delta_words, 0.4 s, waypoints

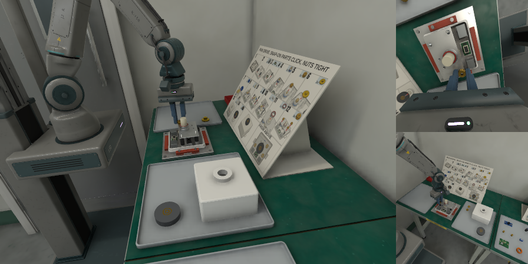R -90 304 678, 0 100 0, -99 0 10, 17. Base. Camera 376, -4 47 88, 100 9 0

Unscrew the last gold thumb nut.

R right 0 ccw 37 open 15 B500500500
